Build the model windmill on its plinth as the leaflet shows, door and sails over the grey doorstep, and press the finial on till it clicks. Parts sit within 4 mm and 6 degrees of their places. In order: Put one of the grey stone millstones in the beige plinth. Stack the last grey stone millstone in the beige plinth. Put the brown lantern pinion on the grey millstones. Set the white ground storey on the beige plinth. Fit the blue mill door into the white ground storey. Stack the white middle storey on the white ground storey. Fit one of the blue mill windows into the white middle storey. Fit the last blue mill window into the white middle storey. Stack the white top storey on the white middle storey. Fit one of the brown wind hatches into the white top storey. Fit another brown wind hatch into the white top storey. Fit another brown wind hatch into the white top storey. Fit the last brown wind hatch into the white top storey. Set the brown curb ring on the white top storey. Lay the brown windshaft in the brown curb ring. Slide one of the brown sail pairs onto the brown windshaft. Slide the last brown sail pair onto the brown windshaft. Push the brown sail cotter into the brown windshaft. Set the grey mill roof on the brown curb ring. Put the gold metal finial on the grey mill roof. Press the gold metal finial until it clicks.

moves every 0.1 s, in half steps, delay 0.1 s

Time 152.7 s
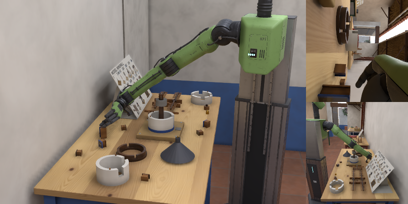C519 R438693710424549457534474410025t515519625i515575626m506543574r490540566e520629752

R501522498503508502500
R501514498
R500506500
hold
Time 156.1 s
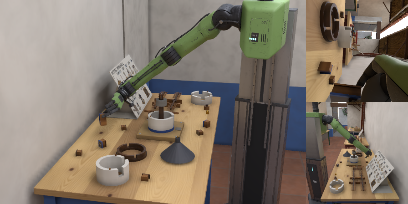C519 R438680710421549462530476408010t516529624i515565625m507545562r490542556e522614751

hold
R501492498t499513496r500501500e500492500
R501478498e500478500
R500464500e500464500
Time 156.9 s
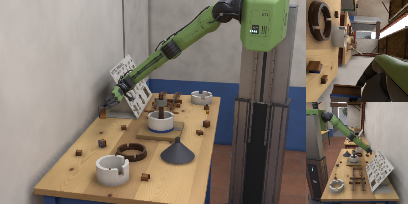C519 R438671710421549462530476408010t514529624i515565625m507545562r490543556e522606751

hold
hold
hold
R500496500
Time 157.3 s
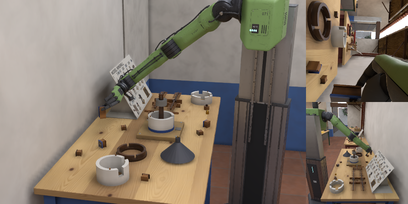C519 R438671710421549462530476408010t514529624i515565625m507545562r490543556e522605751

R497482501498496499500
R493466503498492499500
R491452503497488498500
R493446503495486497500
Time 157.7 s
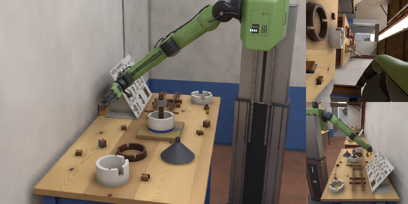C519 R437666711423549458533475409010t514529624i515565625m507545562r490543556e521603752

R494452501497488498500
R497464501498492499500
R500482500498496499500
R500494500t501513497
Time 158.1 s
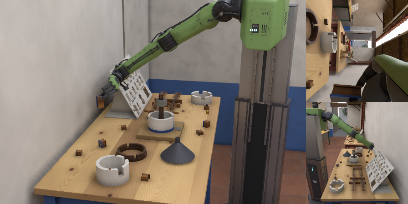C519 R436657711428549451540472413010t514529624i515565625m507545562r490543556e518597754

hold
hold
Re499504502
R500504500
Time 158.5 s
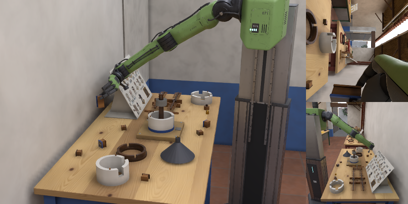C519 R436657711428549451540472413010t514529624i515565625m507545562r490543556e517597754

Re499506502
R500502500
hold
hold
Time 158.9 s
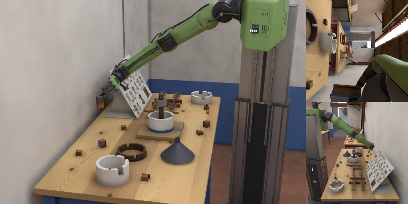C519 R436657711428549451540472413010t514529624i515565625m507545562r490543556e517598754

B498500500
R501500498 B488500500
B473500500
B458500500
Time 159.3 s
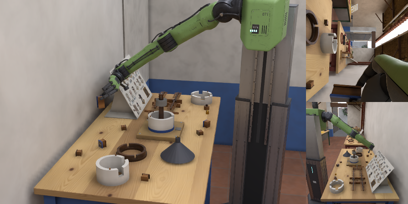C519 R437658713428549451540472413010t514529624i515565625m507545562r490543556e518598755

B449500499
B445500499
B446500500
B454500500
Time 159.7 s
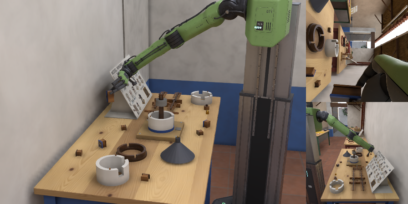C519 R447657734428549451540471413010t514529624i515565625m507545562r490543556e527598774

B466500500
B482500500
B495500504
B501500514
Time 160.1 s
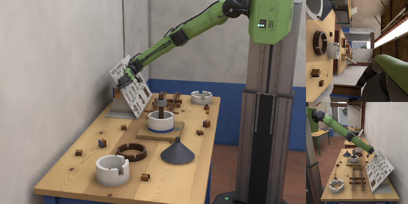C519 R453657746428549451540471413010t514529624i515565625m507545562r490543556e534598787

B501500528
R501500496 B501500541
Rt502513496 B500500552
R503498500 B500500561
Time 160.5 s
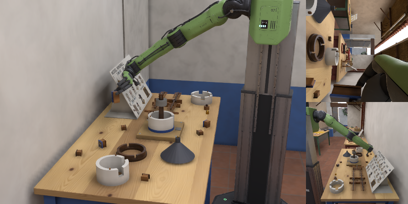C519 R453657726433549445548471417010t514529624i515565625m507545562r490543556e531598779

B500500569
R500500494 B500500574
B500500576
B500500575
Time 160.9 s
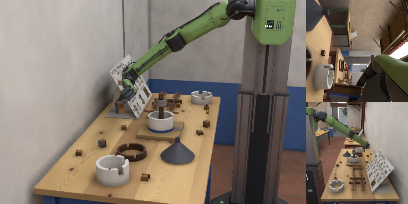C519 R462657687446549432564472429010t515529624i515565625m507545562r490543556e527598756

R502498503500498500500 B500500572
B500500566
B500500558
R498500501500500500500 B500500547
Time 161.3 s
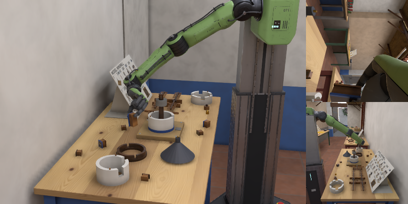C519 R479657651461549422578472444010t515529624i515565625m507545562r490543556e528597731

B500500536
B500500523
R499500503
R497500503 B506500501
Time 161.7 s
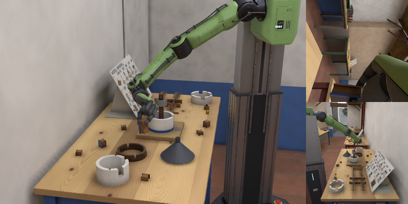C519 R489657636469549419583472451010t515530624i515565625m507545562r490543556e531597718

B515500499
B527500499
B537500500
B546500500
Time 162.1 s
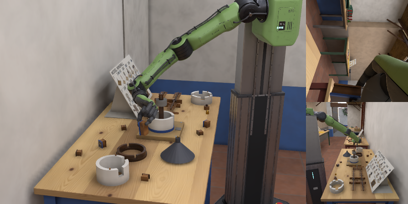C519 R489657629469549418583471451010t515529624i515565625m507545562r490543556e531598712

B554500500
Rt499513496 B560500499
B564500500
B566500500
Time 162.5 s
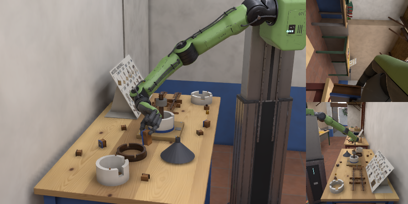C519 R493657605469549419583472451010t515529624i515565625m507545562r490543556e535598690

B567500500
B566500500
B563500500
B558500500
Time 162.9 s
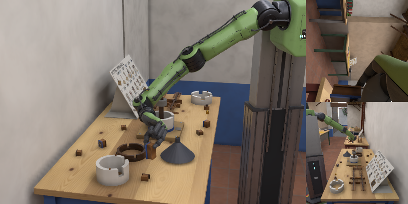C519 R497657576469549419583472451010t514529624i515565625m507545562r490543556e539598662

B552500499
B543500499
B533500500
B522500500
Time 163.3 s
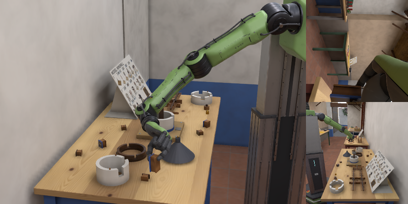C519 R500658555469549419583472451010t514529624i515565625m507545562r490543556e543598639

Rt501513497 B512500500
B503500496
B500500487
B499500473
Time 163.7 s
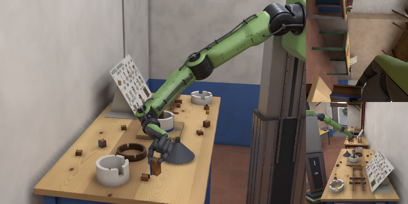C519 R500657553468549419582472451010t514529624i515565625m507545562r490543556e543598634

R499500503 B500500460
R499500503 B500500448
R499500503 B500500438
B500500431
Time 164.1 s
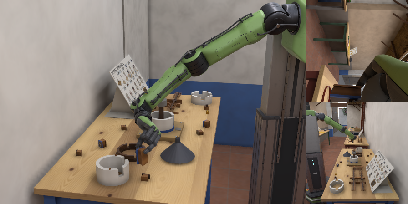C519 R487657574458549424575472440010t514529624i515565625m507545562r490543556e541598646

R500498504 B500500426
B500500424
B500500424
B500500427
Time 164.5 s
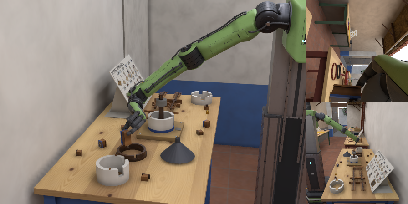C519 R472657614442549435560472425010t514529624i515565625m507545562r490543556e540598671

B500500432
B500500440
B500500449
R500500497 B500500460
